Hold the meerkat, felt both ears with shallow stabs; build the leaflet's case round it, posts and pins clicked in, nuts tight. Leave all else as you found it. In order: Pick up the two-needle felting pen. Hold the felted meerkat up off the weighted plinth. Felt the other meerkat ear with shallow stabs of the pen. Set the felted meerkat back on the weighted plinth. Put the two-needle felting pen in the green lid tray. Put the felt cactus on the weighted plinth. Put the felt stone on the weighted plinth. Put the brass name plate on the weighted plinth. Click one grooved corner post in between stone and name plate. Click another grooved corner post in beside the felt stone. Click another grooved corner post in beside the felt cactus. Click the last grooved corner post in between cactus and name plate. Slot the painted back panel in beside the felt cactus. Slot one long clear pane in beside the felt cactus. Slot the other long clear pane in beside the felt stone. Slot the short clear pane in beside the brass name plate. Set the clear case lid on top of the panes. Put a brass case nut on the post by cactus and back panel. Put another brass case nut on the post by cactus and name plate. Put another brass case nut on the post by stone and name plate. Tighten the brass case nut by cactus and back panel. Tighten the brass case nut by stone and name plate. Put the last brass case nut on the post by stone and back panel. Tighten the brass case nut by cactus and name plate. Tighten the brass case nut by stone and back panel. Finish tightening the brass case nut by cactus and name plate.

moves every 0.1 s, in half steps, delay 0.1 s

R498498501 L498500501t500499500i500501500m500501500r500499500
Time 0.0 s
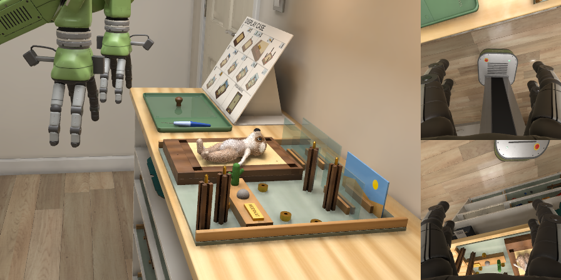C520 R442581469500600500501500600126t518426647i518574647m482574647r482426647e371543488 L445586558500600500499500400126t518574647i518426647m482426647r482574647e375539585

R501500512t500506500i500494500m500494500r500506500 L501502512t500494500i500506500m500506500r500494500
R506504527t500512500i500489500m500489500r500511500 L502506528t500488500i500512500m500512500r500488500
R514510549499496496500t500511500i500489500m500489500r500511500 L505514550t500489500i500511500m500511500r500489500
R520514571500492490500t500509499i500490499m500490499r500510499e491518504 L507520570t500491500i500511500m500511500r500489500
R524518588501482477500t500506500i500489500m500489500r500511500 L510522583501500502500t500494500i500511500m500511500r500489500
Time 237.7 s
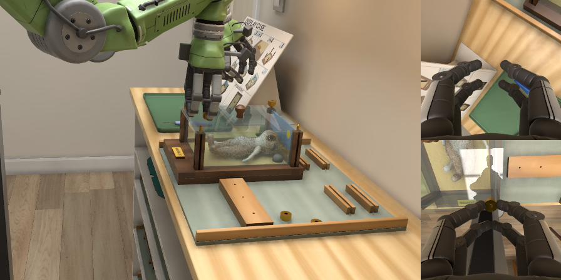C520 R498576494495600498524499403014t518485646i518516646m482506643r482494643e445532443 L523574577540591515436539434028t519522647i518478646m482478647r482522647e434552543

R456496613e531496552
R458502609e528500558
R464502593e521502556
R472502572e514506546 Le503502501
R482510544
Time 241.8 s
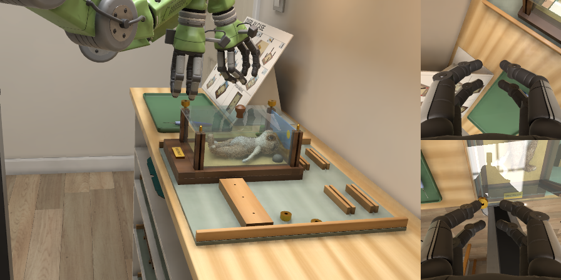C520 R489575523493600498514499401028t518478646i518522647m482518645r482482645e455530460 L526574570536592514435536433026t519521647i518479646m482479647r482521647e438551542

R565506414501568497500 L546490408485494556500
R567508410499580498500r500499500 L545486413486494551500
R569510409499590498500 L537488426490496528500
R565510414499592498500 L516500453495498511500
R562510417499594498500 L505504475
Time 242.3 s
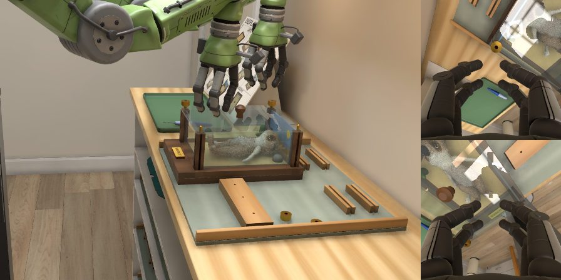C520 R508577500493600504449500414028t518477647i518522647m482522646r482479646e454534450 L537572547498600505430502428026t519521647i518479646m482479647r482521647e466536540

R560510418498594497500 L498504489
R563512418496594498500 Le501492502
R566516416497594499500 L498500501
R569522414497594499500
R571528413499588498500
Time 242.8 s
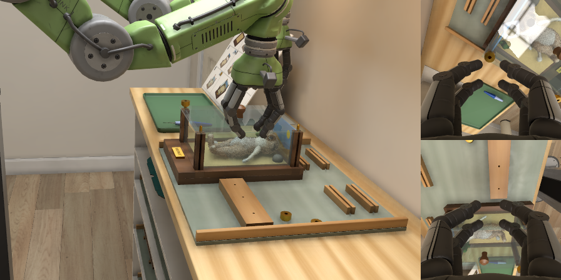C520 R528581475499600507400499495028t518477647i518522647m482522646r482478646e459541446 L538573544497600504431501428026t519521647i518479646m482479647r482521647e467535539

R566532416498580497500
R554542429496564498500
R540550446497550499500
R525550469499532498500
R509542489499516498500
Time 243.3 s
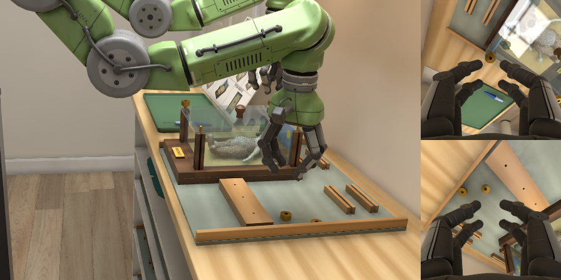C520 R542591457502600505415499552028t518477647i518522647m482522646r482478646e466544444 L538573544497600504431501428026t519521647i518479646m482479647r482521647e467535539

R500524500499506498500
hold
hold
R498498501
hold
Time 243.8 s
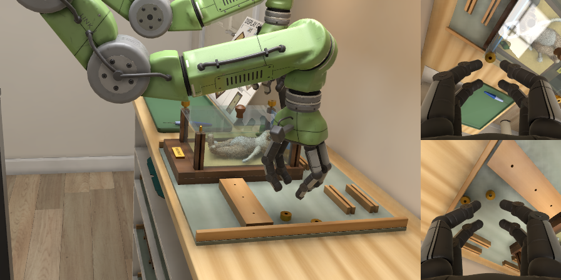C520 R544597455503600504419500559028t518477647i518522647m482522646r482478646e466546444 L538573544497600504431501428026t519521647i518479646m482479647r482521647e467535539

hold
R500516500 L498516501498500501500m500499500r500501500
R501534502 L499532503
R499544503 L501534504
R498544501 L498528501500500500500
R498536501 L497516499
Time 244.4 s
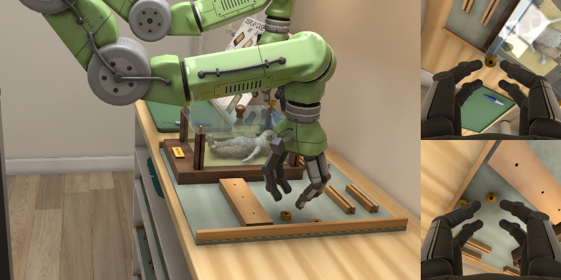C520 R544604455503600504419500559028t518477647i518522647m482522646r482478646e466547444 L539578544496600503431500428026t519521647i518479646m482478647r482521647e467538539

R497526499
R497514499
hold
hold
Rt500501500
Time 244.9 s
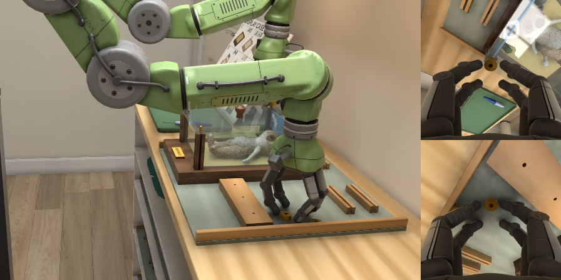C520 R544610455503600504419500559028t518478647i518522647m482522646r482478646e466548444 L539581544496600504431500428026t519521647i518479646m482478647r482522647e467539539

Rt500504500i500497500m500498500r500502500
R497500499t500506500i500495500m500496500r500505500
Rt500506500m500496500
Rt500506500i500495500m500496500r500505500
R498498497i500494500m500496500r500505500
R498488497m500496500
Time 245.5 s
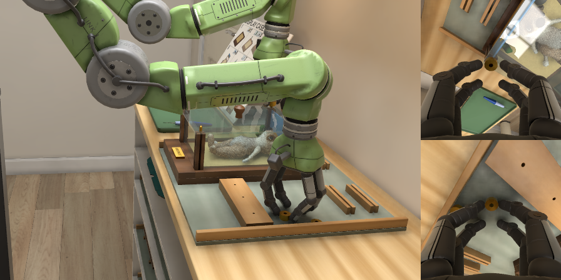C520 R544610455503600504419500559019t518485647i518519647m482517646r482484647e465548444 L539581544496600503431500428026t519521647i518479646m482478647r482522647e467538539

R496474501500496500500t500503498i500496498m500497499r500503499
R483468511500480500500t500508497i500491496m500493497r500507497
R467470520500462500500t500510496i500488495m500490496r500510496
R458468527500442500500t500510496i500486495m500491496r500510496
R452466528500426500500t500510496i500486494m500494497
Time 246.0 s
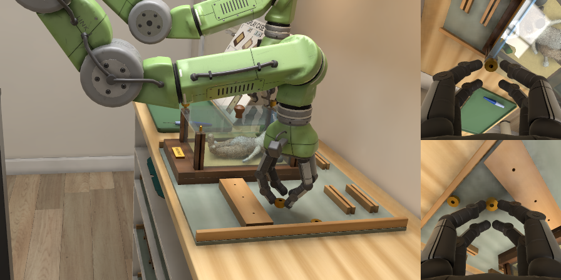C520 R540603458502600505409500540015t518487646i518517647m482508643r482493644e463548444 L539581544496600504431500428026t519521647i518479646m482478647r482522647e467539539

R453466530500416500500t500511496i500485494m500495498r500505498
R454468529498410501500t500510496i500486495m500496499r500504498
R458470527498408501500m500497499
R459472525501408502500t500509497i500488496r500502499
R461472524501408502500t500508497i500489496m500498499
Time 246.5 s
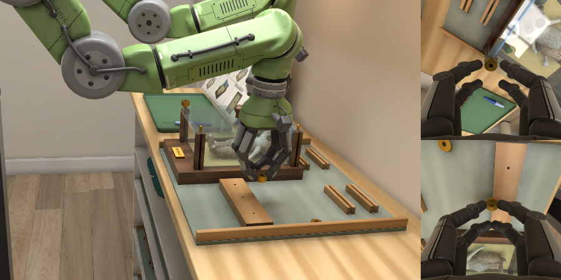C520 R528594466499600504408500460014t518487647i518517646m482507643r482494643e455545444 L539581544496600503431500428026t519521647i518479646m482478647r482522647e467538539

R461472524500408500500m500499500r500501500
R461474524500408500500t500507497i500490497m500500501r500500501
R461474524499408503500i500491497m500501500
R459472525499408503500t500506498i500492498m500501500r500499500
R459472525500408500500t500505498i500493498m500502501r500498500
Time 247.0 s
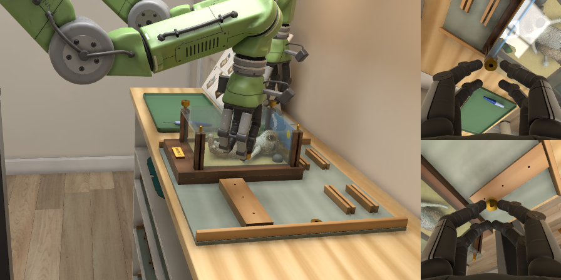C520 R517587472495600501472500404015t518487647i518518647m482508644r482493644e450540444 L539581544496600503431500428026t519521647i518479646m482478647r482522647e467538539

R456472525500408500500m500502501
R455470526501408502500i500493498
R452470528501410502500
R451470531500416500500t500506498i500492497m500499500
R454474529500430500500i500491497r500501500
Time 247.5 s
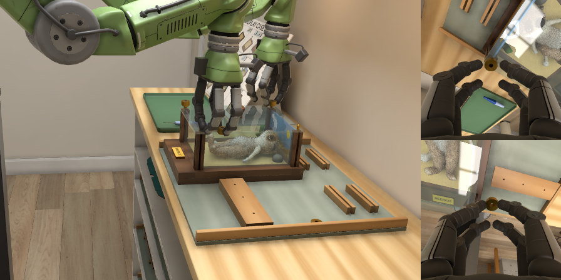C520 R504578481497600496561499421015t518487647i518518647m482510645r482491644e443531441 L539581544496600503431500428026t519521647i518479646m482478647r482522647e467538539

R458480524501444502500
R471498518499464503500
R484512509501484502500i500492498
R492510503501494502500t500505498i500493498m500501500r500499500
Ri500494498m500502500r500498500
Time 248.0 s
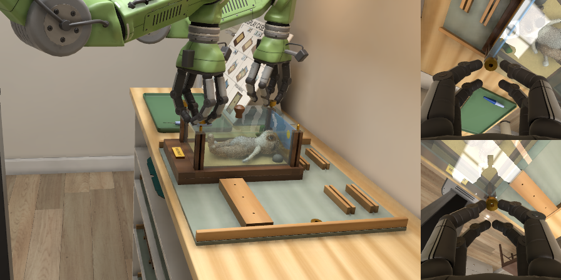C520 R497578484497600496582500443015t518487647i518518647m482509645r482492644e441529439 L539581544496600503431500428026t519521647i518479646m482478647r482522647e467538539

Rt500504499i500494498m500503501r500497501
Rr500498501
R497500499t500506498i500491497m500499500r500502500
R496502501i500492497m500498499r500502499
R495502503t500505498i500493498m500499500r500501500
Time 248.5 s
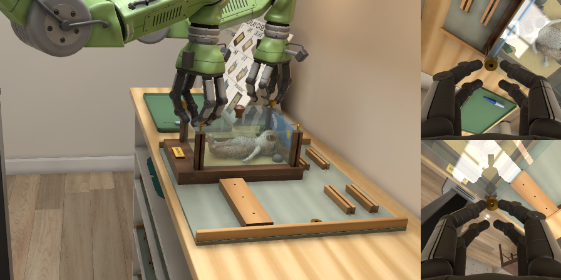C520 R497578484497600496582500443015t518487647i518518647m482511645r482491645e440529439 L539581544496600503431500428026t519521647i518479646m482478647r482522647e467538539

Rt500504498i500494498m500502500r500498500
R497500499t500503499i500495499m500503501r500497501
R497504499i500496499r500497501
R497506499t500505498i500492498m500499500r500501500
R497508499t500506498i500491497m500497499r500503499
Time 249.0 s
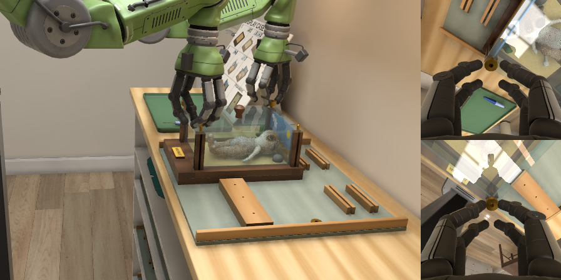C520 R497579485497600495582500443016t518486647i518518647m482512646r482489645e440529439 L539581544496600503431500428026t519521647i518479646m482478647r482522647e467538539

R497508499
R498508501i500492497m500499499r500501499
R498508501t500505498i500493498m500501500r500499500
R497508499t500504498i500494498m500502501r500498501
R496510498
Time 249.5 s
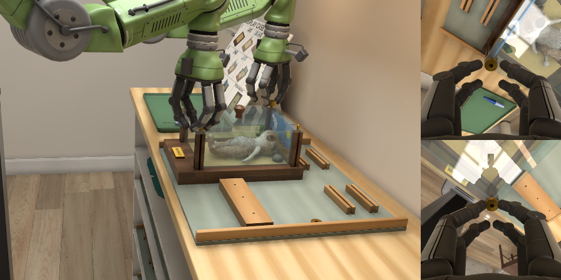C520 R497581485497600496582500443015t518487647i518518647m482510645r482491644e440530439 L539581544496600503431500428026t519521647i518479646m482478647r482522647e467538539

R497512499t500505498i500492497m500499499r500501499
R497498499500500500500t500508497i500489496m500495498r500505498
Rt500509497i500487496m500494497r500506497
Rt500508497
Rm500497499r500503499
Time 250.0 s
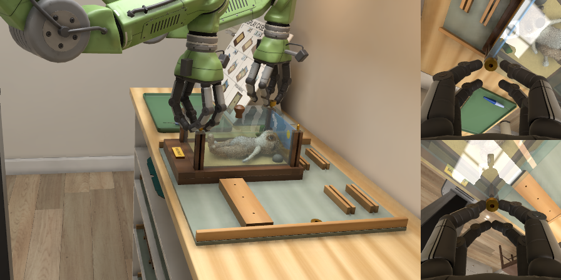C520 R497581485497600496582500443015t518487646i518518646m482507643r482494643e440531438 L539581544496600503431500428026t519521647i518479646m482478647r482522647e467538539

hold
R497500499
R497500499500502500500t500507498i500490497r500502500 Lt500497500i500502500m500503500r500498500
R496500501500510500500t500502499i500496499m500499500r500501500 L498498501500504500500t500494500i500505500m500505500r500495500
R494500502500526500500t500501500i500499500r500500499 L498498501500510500500t500494500m500505500
R493500507500560500500i500499500 L498498501500512500500i500505500m500505500r500495500
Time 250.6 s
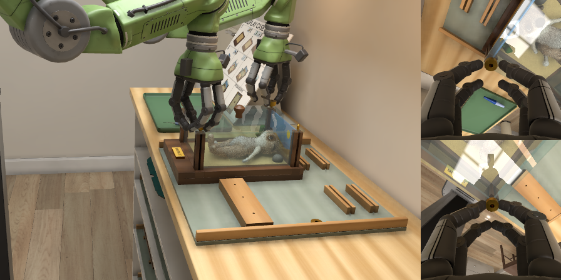C520 R496581485497600496580500440015t518487647i518518647m482508644r482494644e440531438 L539581544496600504430500429021t519518647i518481646m482481647r482520647e467538539

R489500512500596500500t500501500m500499500r500501500 L500500500500516500500t500495498i500504498m500505498r500495498
R491500516500612500500r500501500 L505500504500548500500t500488495i500516494m500515494r500485494
R495500518500616500500 L510500508500586500500t500482491i500524488m500522489r500478489
R501500519500616500500t500502499 L512498507499606498500t500485493i500522490m500516492r500484492
R505500518500616500500m500499499 L514498503499610498500t500485494i500521491m500510496r500490496
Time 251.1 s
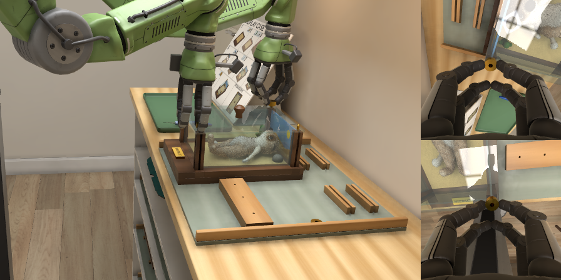C520 R495581489495600500507500400017t518486647i518519647m482508644r482493644e441536439 L540581545497600505408499462014t519514646i518484646m482494642r482506642e467538539

R509500516500616500500i500497499 L516498499500610500500t500486495i500519492m500508497r500492497
R511500512500616500500e510518508 L514498495500608500500i500519493r500493497
R514500510500616500500t501503499i500496499 L512498492499610498500t500487495i500517494m500506498r500494498
R515500507502616499500 L509498489499610498500t500489496i500514495m500504499r500497499
R517498503502616499500e507516507 L510498486502610499500t500492497i500512496m500501500r500499500
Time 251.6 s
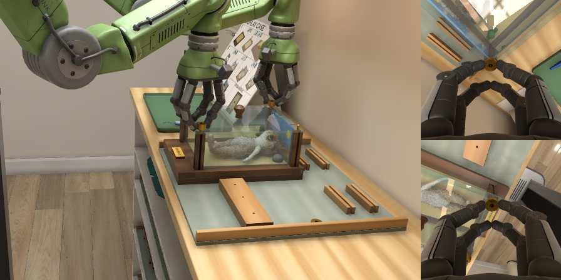C520 R498581493498600504415500448017t518486647i518519647m482508644r482493644e444542442 L544581545503600504420500561014t519514647i518484646m482494643r482506643e468536539

R518500498500616500500e507512507 L506498484502610499500t499494498i500509497m500499501r500502501
R516500491500616500500t500504499i500495499e506512505 L500498483500610500500t499495498i500507498m500497501r500503501
R515498490500616500500i500495498e505508504 L498498482500608500500t500496498i500506498m500496501r500504501
R511500488500616500500t500504498e502508503 L495500482500608500500i500505498m500495501r500504501
R509500484502616499500i500494498e499502498 L491500484498610501500t500496499i500504499
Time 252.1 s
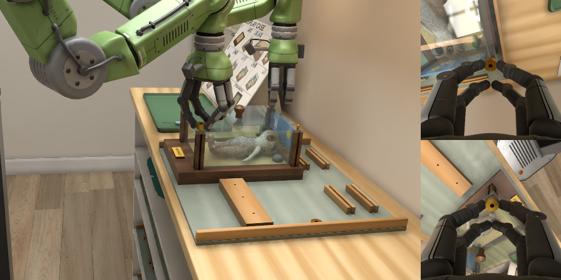C520 R503581492503600504415501553017t519486647i518519647m482508644r482493644e446546443 L546581541505600500512500599016t518515647i518483647m482491644r482509644e468534539

R504500481502616499500e496496498 L488498486500610500500t500493498i500508498m500502500r500499500
R501498480500616500500t500505498e496492498 L485498489499610498500t500489496i500513495m500508497r500493497
R496500481500616500500e495490496 L482500491499610498500i500515494m500509496r500491496
R492500481500616500500i500493498e494488495 L481500494500608500500t500490496i500512495m500504498r500496498
R489498483500616500500e494486495 L481498496500610500500t500492497i500509497m500499500r500500501
